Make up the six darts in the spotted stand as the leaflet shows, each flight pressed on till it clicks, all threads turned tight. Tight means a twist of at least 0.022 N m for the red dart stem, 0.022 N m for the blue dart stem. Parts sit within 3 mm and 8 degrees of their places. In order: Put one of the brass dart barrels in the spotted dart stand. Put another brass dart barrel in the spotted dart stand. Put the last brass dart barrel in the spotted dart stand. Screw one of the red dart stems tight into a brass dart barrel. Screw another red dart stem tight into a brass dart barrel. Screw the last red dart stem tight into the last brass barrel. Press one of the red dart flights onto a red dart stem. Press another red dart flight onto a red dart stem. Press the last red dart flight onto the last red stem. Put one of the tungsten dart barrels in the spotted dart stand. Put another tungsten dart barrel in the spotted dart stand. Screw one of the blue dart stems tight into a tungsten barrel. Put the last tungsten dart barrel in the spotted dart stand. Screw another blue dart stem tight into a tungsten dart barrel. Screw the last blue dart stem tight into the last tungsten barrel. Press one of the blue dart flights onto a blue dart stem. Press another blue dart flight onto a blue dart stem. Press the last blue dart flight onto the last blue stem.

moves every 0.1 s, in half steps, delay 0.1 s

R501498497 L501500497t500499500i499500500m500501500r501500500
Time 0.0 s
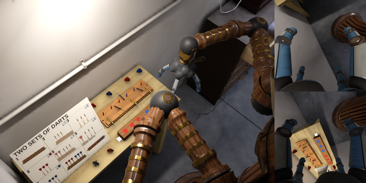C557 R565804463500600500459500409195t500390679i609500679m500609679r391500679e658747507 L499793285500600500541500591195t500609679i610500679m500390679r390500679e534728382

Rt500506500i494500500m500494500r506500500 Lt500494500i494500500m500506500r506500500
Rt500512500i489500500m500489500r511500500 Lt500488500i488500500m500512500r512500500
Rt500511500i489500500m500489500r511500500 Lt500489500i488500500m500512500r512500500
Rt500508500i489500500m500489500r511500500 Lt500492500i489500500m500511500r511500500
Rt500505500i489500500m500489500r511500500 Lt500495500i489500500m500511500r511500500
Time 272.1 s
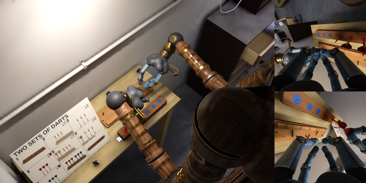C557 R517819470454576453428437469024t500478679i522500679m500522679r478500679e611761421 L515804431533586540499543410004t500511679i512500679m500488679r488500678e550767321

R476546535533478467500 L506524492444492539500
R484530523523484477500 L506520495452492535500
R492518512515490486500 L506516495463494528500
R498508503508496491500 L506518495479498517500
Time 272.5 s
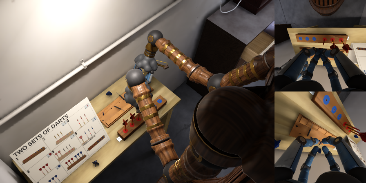C557 R513829478478590464424460448024t500478679i522500679m500522679r478500679e600756427 L514809429505600506499506400004t500511679i512500679m500488679r488500678e548766331

L503520495
L501512496
hold
hold
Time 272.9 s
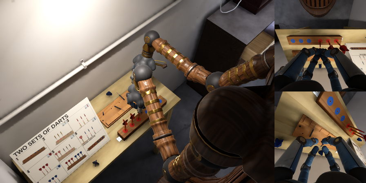C557 R513830478481592466424464446024t500478679i522500679m500522679r478500679e600756427 L514812428500600500499500400004t500511679i512500679m500488679r488500678e548766332

hold
hold
hold
L503504499
L503508499503500499500
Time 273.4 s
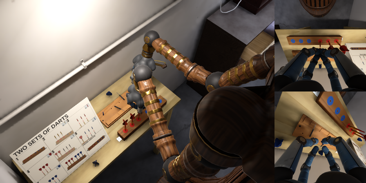C557 R513830478481592466424464446024t500478679i522500679m500522679r478500679e600756427 L514812428500600500499500400004t500511679i512500679m500488679r488500678e548766332

L501508498
L499506497502500501500
L501506498
L501506498
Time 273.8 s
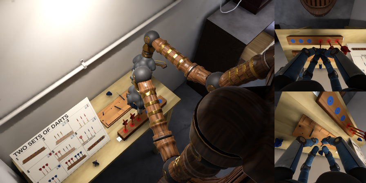C557 R513830478481592466424464446024t500478679i522500679m500522679r478500679e600756427 L514814428500600501499501400004t500511679i512500679m500488679r488500678e549766331

L501506498
L502506497i485501492m502516491
L502504497
hold
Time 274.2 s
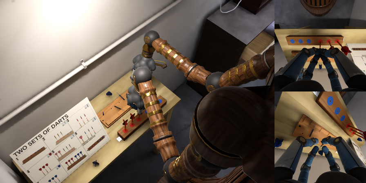C557 R513830478480592466424464446024t500478679i522500679m500522679r478500679e600756427 L514815428500600502499502400003t500511679i512500679m500488679r488500678e549766331

hold
L501508498
L501512498
L502516497
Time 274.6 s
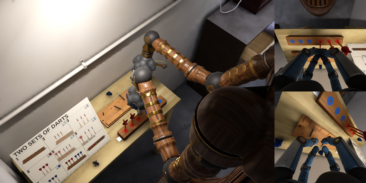C557 R513830478480592466424464446024t500478679i522500679m500522679r478500679e600756427 L514816429500600502499502400003t500511679i511500679m500488679r488500678e549766331

L501518496
L501518496
L501512496
Lt500489493i485501491r513501492
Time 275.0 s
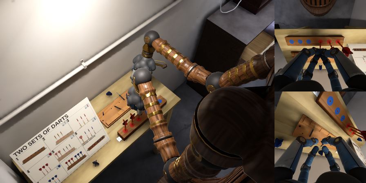C557 R513830478480592466424464446024t500478679i522500679m500522679r478500679e600756427 L514817429500600502499502400003t500511679i511500679m500488679r488500678e549766331

L502512497
hold
hold
L502512494
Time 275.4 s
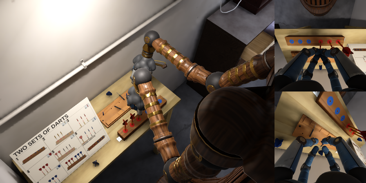C557 R513830478480592466424464446024t500478679i522500679m500522679r478500679e600756427 L514817429500600502499502400003t500511678i511500679m500488679r488500678e549766331

hold
Lt500491495i487501493m502513493r511501495
L502506494t500496498i495500497m501506497r504500498
L502500494t500501500i501500500m500499500r500500499
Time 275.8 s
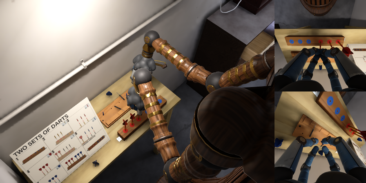C557 R513830478480592466424464446024t500478679i522500679m500522679r478500679e600756427 L514817429500600502499502400004t500512679i512500679m500488679r488500678e549766331

L502500497r499500500
Lt500501500i501500500m500498500r498500500
Lt500502500i502500500m500498500r498500500
Lt500505500i505500500m500495500r495500500
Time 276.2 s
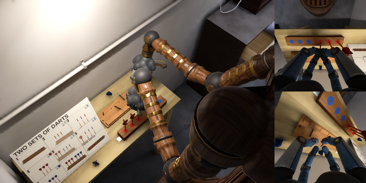C557 R513830478481592466424464446024t500478679i522500679m500522679r478500679e600756427 L514817428500600502499502400008t500513679i513500679m500486679r486500678e549766331

R501498498 Lt500512499i512500499m500488499r488500500
Lt500510500i511500500m500490500r490500501
Lt500505500i507500500m500494500r495500501
Li502500501
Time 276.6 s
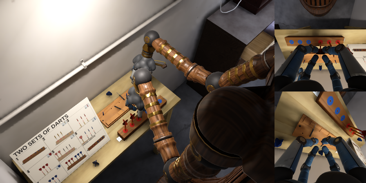C557 R513830478481592466424464446024t500478679i522500679m500522679r478500679e600756427 L514818428500600501499501400029t500524679i524500679m500476679r476500679e549766330

Rt500502500i499500500m500498500r501500500 L501498498
R499500494499510497500t500502499i496500498m500496498r503500499 L500486500
R495500489498524492500t500501500i499500500m500499500r501500500e487496491 L500472500503500499500
R485502483496546481500e481496485 L502462487512486496500
R477502474495566472500 L503462468522468489500
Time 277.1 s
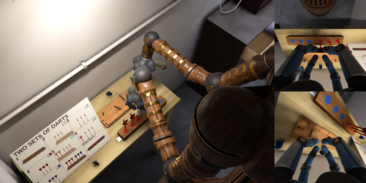C557 R512830477481593467416467458020t500480678i520500679m500520679r480500678e598756424 L514813429500600504500504400028t500524679i524500679m500476679r476500679e549766329

R474502470494578469500 L503472451534452480500
R474502470494582469500 L503484439541442470500
R473504472496582471500 L505494433542436464500e551496374
R475504473496582471500 L506502436541436458500
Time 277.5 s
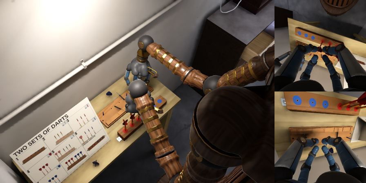C557 R506831472485595473402488515021t500480679i521500679m500520679r480500678e594756420 L515808419511595530540524411028t500524678i524500679m500476679r476500679e558767305

R475504473497582473500 L504508437540440452500
R473504476497584476500 L504518445538444446500
R475504476499584477500 L506528453537448440500
R475504476500584478500 L506538460536452437500
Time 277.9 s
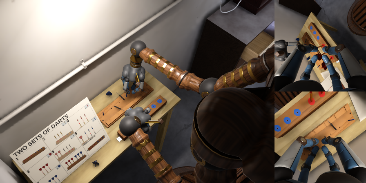C557 R500832466489597479430508571021t500480679i521500679m500520679r480500678e589754416 L516810408523575562581519445028t500524678i524500679m500476679r476500679e572763287

R475504476500584478500e468486476 L503550468534456433500
R474502475502584480500 L503558475533462428500
R475504473504584481500 L499562480531468427500
R475504476504586483500 L500562483528476427500
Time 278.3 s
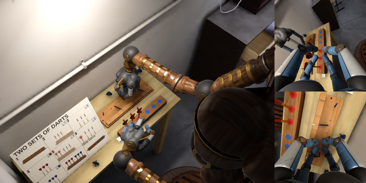C557 R494834460494599486497514599021t500480679i521500679m500520679r480500678e583751411 L517822402533538587594475476028t500524678i524500679m500476679r476500679e578762288

R477504474503586485500 L503558485523482431500
R477502474505586486500 L504546491518488442500
R477502474506586487500e462476474 L505538493517494451500
R477504474508586488500e459472472 L505528493513498463500
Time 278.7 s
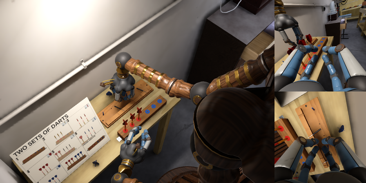C557 R489835456498600491553509584021t500480679i521500679m500520679r480500678e576747406 L517830400534511593578441478028t500524678i524500679m500476679r476500679e570765297

R475504473508586488500e463472477 L503520495507500476500
R478506475508580491500e465476483 L504512498502500487500
R482510480509566494500
R490514486507546497500
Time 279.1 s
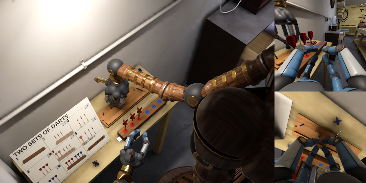C557 R483837451502600497593500538021t500480679i521500679m500520679r480500678e569742401 L517834399534500594566429475028t500524678i524500679m500476679r476500679e565766301

R497518493503522499500
R504518498 L503500499500500500500
R503508502
hold
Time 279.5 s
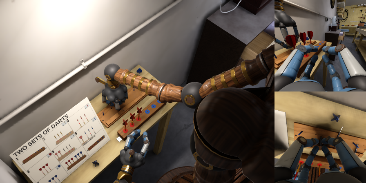C557 R482841449503600498597498523021t500480679i521500679m500520679r480500678e568741402 L517834399534500594566429476028t500524678i524500679m500476679r476500679e565766301

hold
hold
hold
hold
L503498502
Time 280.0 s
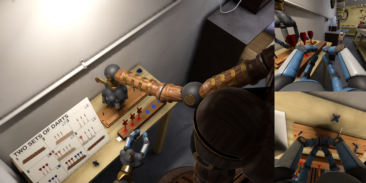C557 R482841449502600498597498523021t500480679i521500679m500520679r480500678e568741402 L517834399534500594567429476028t500524678i524500679m500476679r476500679e565766301

R505498503 L505498503
hold
hold
hold
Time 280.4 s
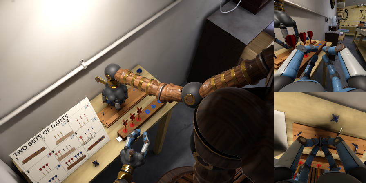C557 R482841450502600498597498523021t500480679i521500679m500520679r480500678e568741402 L517834399534500594567429476028t500524678i524500679m500476679r476500679e565766301

R507508497502500504500
R511518498504500508500
R511524498504500508500
R506524499
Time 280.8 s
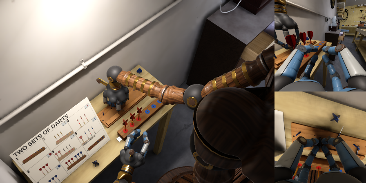C557 R483844450499600501597501523021t500480679i521500679m500520679r480500678e572744401 L517834399534500594567429475028t500524678i524500679m500476679r476500679e565766301

R504522501
R502514501
hold
hold
